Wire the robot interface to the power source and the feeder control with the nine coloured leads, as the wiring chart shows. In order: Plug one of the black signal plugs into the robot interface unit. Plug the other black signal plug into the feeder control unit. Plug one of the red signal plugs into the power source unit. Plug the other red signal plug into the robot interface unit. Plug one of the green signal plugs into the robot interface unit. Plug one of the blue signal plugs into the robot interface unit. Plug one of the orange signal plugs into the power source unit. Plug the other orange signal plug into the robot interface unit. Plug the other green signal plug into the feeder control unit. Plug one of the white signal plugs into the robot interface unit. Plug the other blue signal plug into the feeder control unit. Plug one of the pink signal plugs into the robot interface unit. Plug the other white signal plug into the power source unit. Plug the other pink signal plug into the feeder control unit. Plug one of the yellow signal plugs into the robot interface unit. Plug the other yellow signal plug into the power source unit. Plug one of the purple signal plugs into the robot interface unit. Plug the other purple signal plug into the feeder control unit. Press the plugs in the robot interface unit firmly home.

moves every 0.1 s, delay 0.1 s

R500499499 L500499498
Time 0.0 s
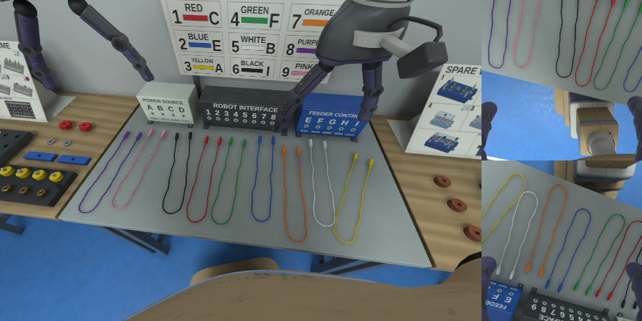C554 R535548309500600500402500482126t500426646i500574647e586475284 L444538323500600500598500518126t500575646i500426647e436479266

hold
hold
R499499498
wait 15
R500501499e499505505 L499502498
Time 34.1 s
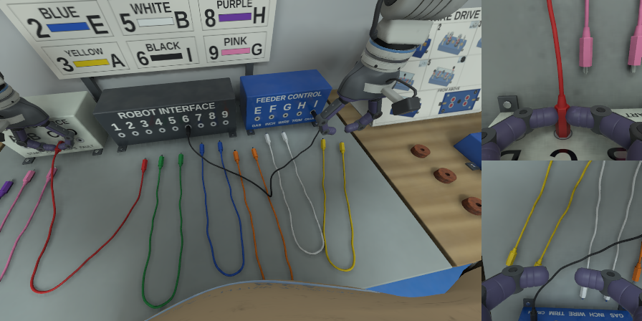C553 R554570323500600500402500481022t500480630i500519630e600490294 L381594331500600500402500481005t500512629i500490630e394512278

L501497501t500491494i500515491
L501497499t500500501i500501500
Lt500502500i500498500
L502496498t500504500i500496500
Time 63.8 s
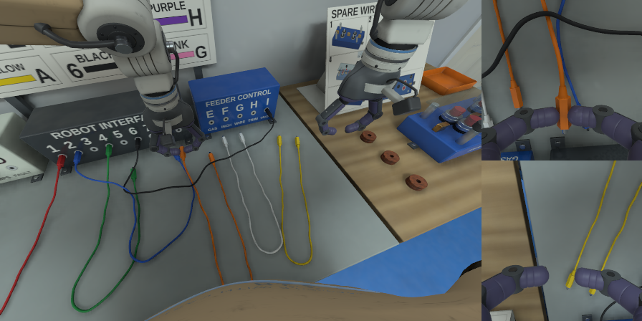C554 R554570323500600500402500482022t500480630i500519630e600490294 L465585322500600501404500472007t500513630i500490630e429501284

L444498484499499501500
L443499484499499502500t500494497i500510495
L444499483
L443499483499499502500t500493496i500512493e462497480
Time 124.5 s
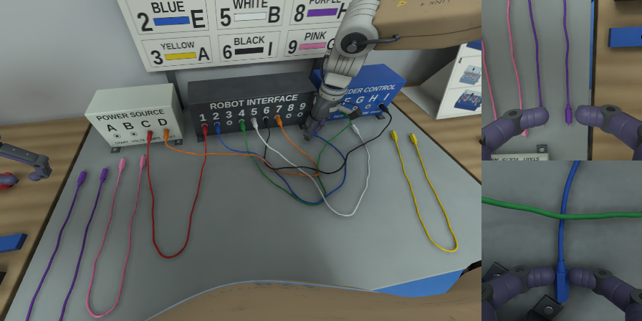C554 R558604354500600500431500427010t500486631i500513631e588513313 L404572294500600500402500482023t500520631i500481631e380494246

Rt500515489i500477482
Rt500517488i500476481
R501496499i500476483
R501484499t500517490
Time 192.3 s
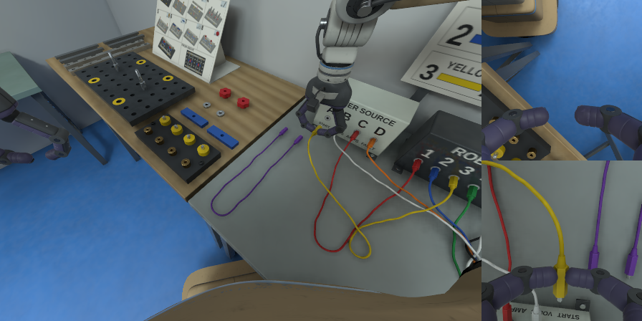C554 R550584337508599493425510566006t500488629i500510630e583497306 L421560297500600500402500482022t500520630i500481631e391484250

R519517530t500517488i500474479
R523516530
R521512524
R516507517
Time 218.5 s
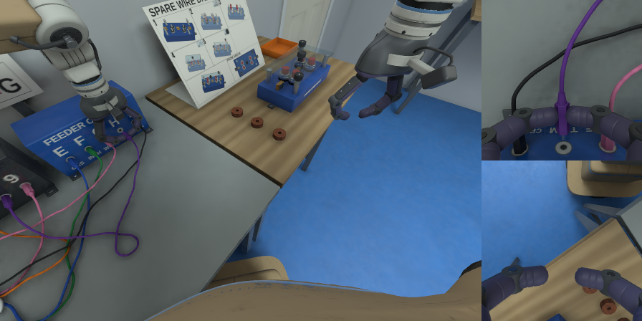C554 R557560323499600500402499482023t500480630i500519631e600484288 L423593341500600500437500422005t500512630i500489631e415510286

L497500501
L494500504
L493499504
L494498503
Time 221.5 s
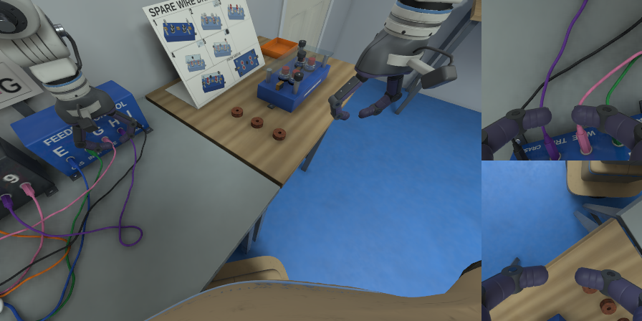C554 R557560323499600500402499482023t500480630i500519631e600484288 L426584325500600501417500444017t500517630i500483631e404500277

L506500469499509500500
L503500481499505500500
L501499492
hold
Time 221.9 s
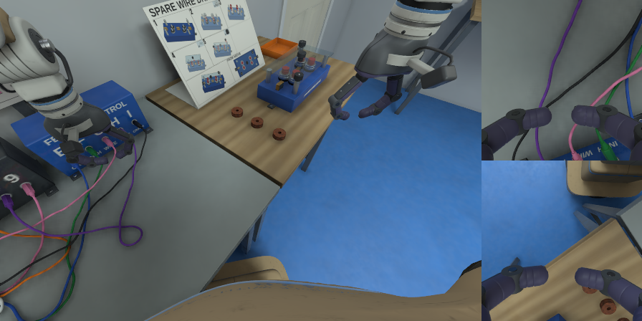C554 R557560323499600500402499482023t500480630i500519631e600484288 L428584315500600501411500454017t500517630i500483631e398498272

hold
B500500501
B496506511
L500499499 B489516528
B481525544
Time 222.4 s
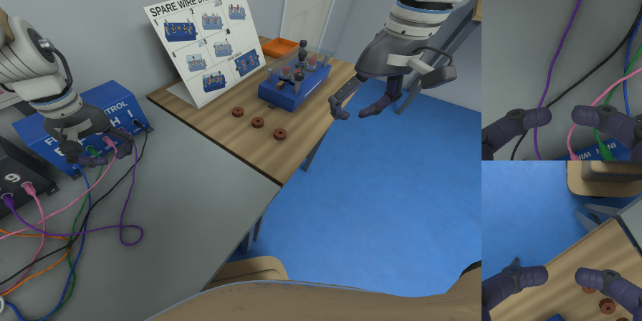C554 R556560323499600499402499482023t500480630i500519631e599484287 L428584314500600500411500454017t500517630i500483631e397498271

B477529554
B476531557
B481526548
B488517531
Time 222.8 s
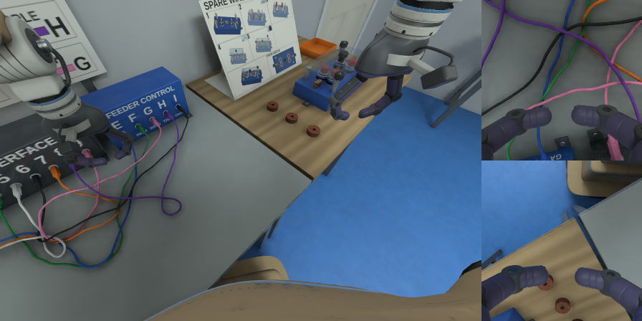C554 R557559323500600500402500482023t500480630i500519631e600484288 L428584315500600500411501454017t500517630i500483631e398498272

B496508516
B506505518
B516507533
B523510547
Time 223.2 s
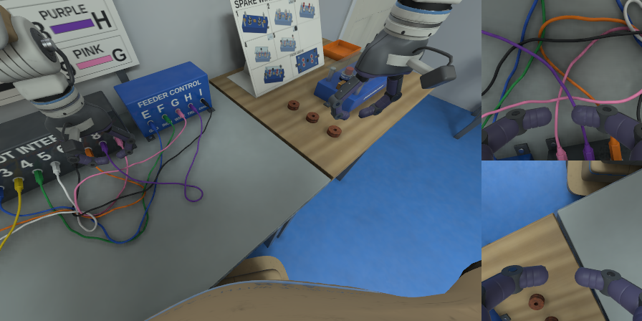C553 R557560324499600500402499482023t500480630i500519631e599484289 L428584315500600500411500454017t500517630i500483631e397498273

B526512555
B525512553
B520509542
B511505522
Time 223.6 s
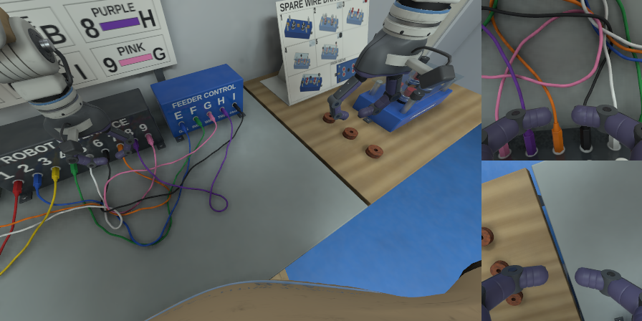C554 R557560323500600499402500482023t500480630i500519631e600484287 L428585315500600500411500454017t500517630i500483631e398498271

hold
hold
hold
hold
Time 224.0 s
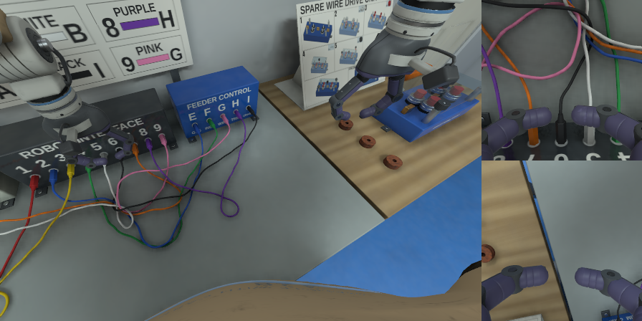C554 R557559323499600500402499482023t500480630i500519631e600484288 L428584314500600500411500454017t500517630i500483631e397498271

hold
hold
hold
L496506509
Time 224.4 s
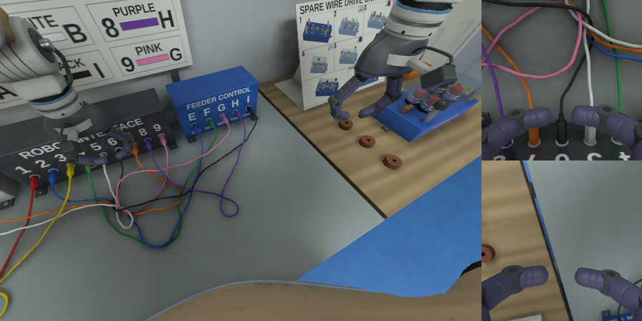C554 R557560323499600500402499482023t500480630i500519631e600484288 L428585315500600500411500454017t500517630i500483631e398498272

L492515517
L492520515
L495518507
L499511502
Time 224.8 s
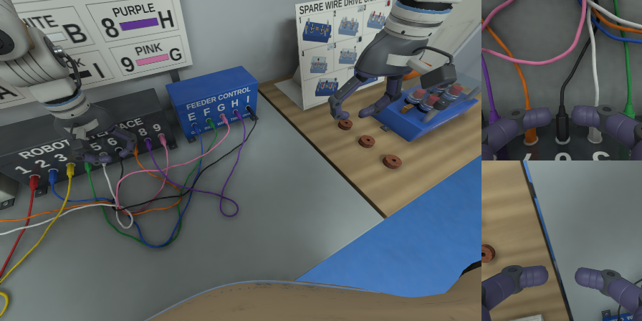C554 R557560323499600500402499482023t500480630i500519631e600484288 L426590320500600499411500454017t500517630i500483631e399502275

hold
hold
Lt500500499
hold
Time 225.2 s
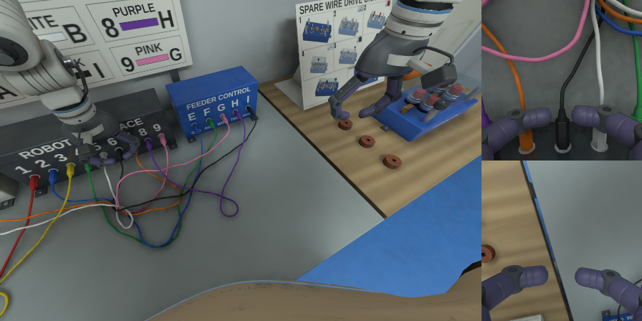C554 R557560323499600500402499482023t500480630i500519631e600484288 L425593321500600500411500454017t500517630i500483631e399504276

hold
L499498499
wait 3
L500500499t500495500i500505500
L500502499
L499501500i500505500
L499499501t500497501i500505500
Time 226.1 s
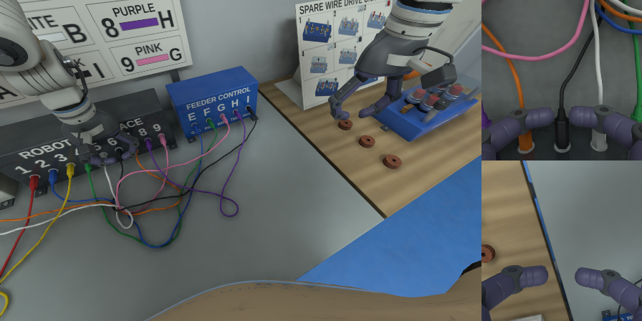C554 R557560323499600500402499482023t500480630i500519631e600484288 L425593321500600500411500454010t500513630i500486631e399504276

L499498502i500505500
L498497502t500497500i500505500
L497498504t500496500i500500499
L496499506t500495499i500500499
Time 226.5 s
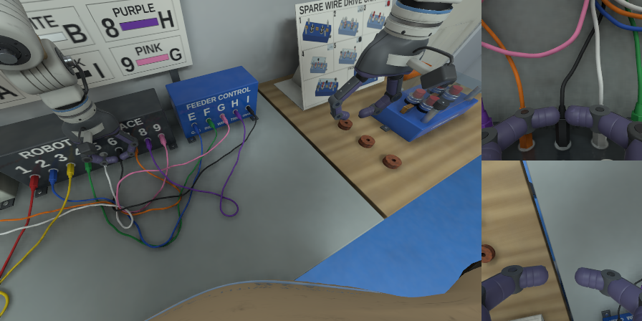C554 R557560323499600500402499482023t500480630i500519631e599484288 L425593322500600500411500454004t500511631i500491631e399504277

L496499506t500497497i500506496
L496499507t500491493i500518489
Lt500485487i500526480
Lt500482486i500528477
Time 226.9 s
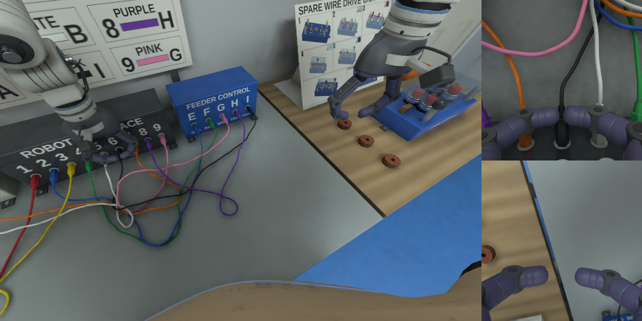C553 R557560324499600500402499482023t500480630i500519631e599484289 L424593323500600499411500454003t500510631i500490631e399505278

Li500528477
hold
Lt500486490i500523484
L497499503t500495497i500509496
L499498500t500501500i500499500
L499499499t500503500i500497500
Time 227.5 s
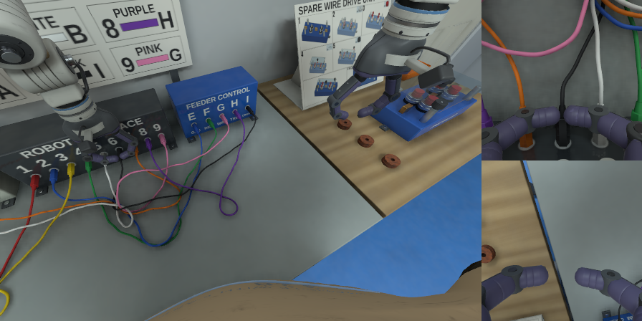C553 R556560324499600500402499482023t500480630i500519631e599484289 L425593323500600500411500454003t500510631i500491631e399505278

L499496498t500506500i500494500
L500484494t500509501i500491500
L499473487t500508500
L487475477t500502499i500497499e485484479
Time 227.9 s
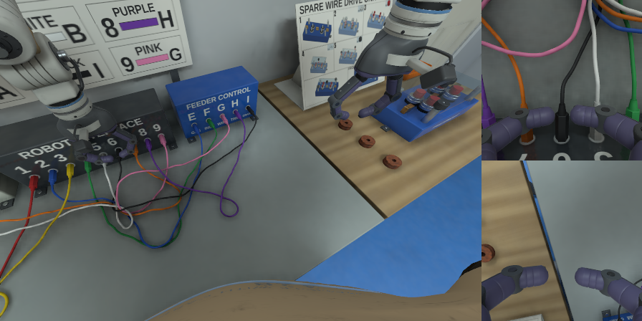C554 R557560323499600500402499482023t500480630i500519631e600484288 L425589320500600500411500454016t500517631i500485631e399503276

L472486469t500499499
L467494469i500501500
L470497475t500499500
L483499486
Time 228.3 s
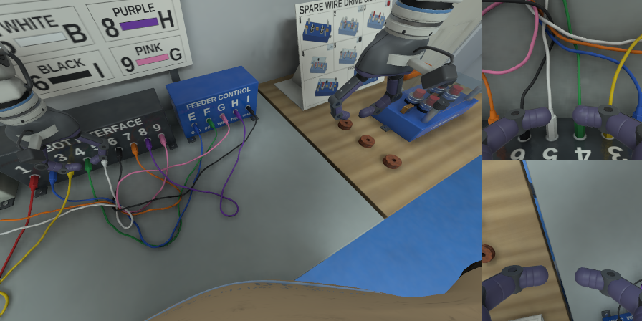C554 R557560323499600500402499482023t500480630i500519631e600484288 L415584309501600501411501454018t500518630i500483631e389499265

L495499494
hold
hold
L496507508
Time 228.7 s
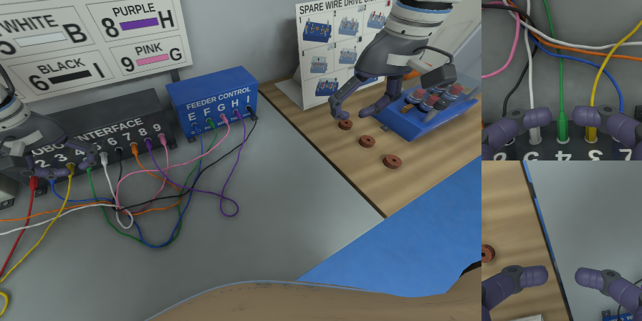C554 R557560323499600500402499482023t500480630i500519631e600484288 L412584307500600500411500454017t500517630i500483631e385499261

L492516516
L493520514
L496519506
L499511501
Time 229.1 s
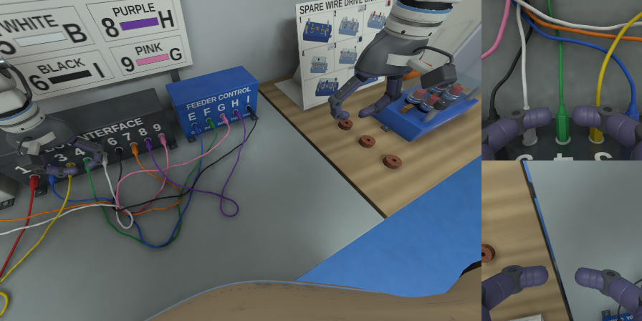C554 R557560323499600500402499482023t500480630i500519631e600484288 L409591312500600499411500454017t500517630i500484631e386503265

hold
hold
hold
L500500499t500495500i500505500
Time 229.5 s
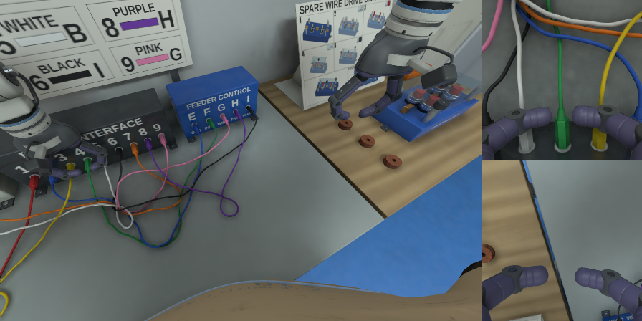C554 R557560323499600500402499482023t500480630i500519631e600484288 L409593312500600500411500454017t500517630i500484631e386504266

L500501499
L500500500i500505500
L500499501t500497500i500505500
L499498502t500497500i500505500
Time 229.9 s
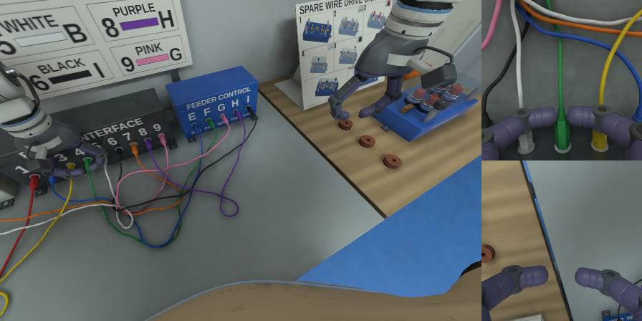C554 R557560323499600500402499482023t500480630i500519631e600484288 L409593313500600500411500454008t500513630i500488631e386505266

L498497503t500497500i500505500
L497498504t500496500i500501500
L497499505t500495499i500500499
L496499507t500495499
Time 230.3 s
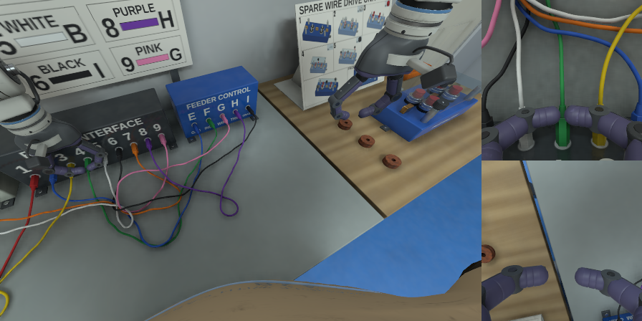C553 R557560323499600500402499482023t500480630i500519631e599484288 L408593314500600499411500454003t500510631i500491632e386505268

Lt500497497i500507496
L497499508t500491493i500518489
Lt500485488i500527480
Lt500482485i500529476
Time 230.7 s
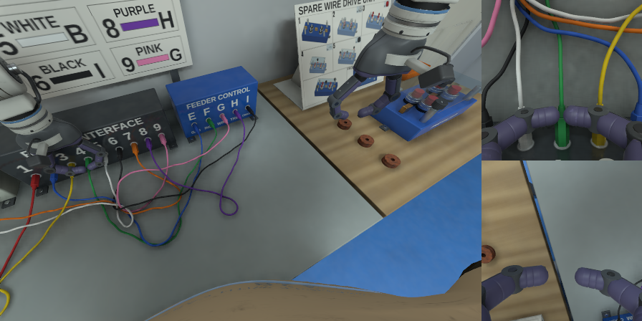C553 R556560324499600500402499482023t500480630i500519631e599484289 L408593314500600499411500454003t500510631i500490632e386505269

Lt500481485
L497499507t500485489i500523483
L498499503t500495497i500509495
L500499500t500501500i500499500e501496498
L500499499t500504500i500497500
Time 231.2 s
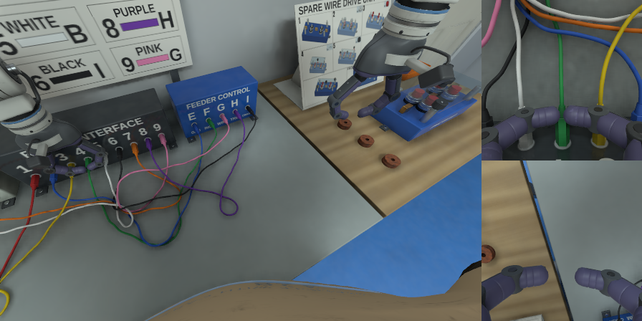C553 R556560324499600500402499482023t500480630i500519631e599484289 L408593314500600500411500454003t500510631i500491632e386505268

L500497499t500506500i500494500
L502486496t500512502i500488500
L503474491500501500500t500510500i500488499
L505469483500505500500t500504499i500493499
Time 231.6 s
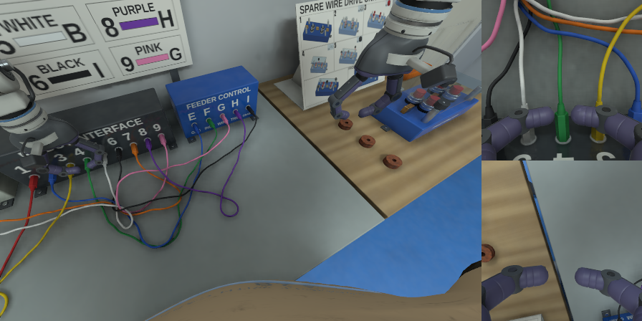C554 R557560323499600500402499482023t500480630i500519631e600484288 L409590312500600500411500454019t500519632i500483631e387503266

L505470477500510500500t500499499i500499500
L504473473500514500500
L502475471499515500500t500499500i500502500
L502477473499515500500
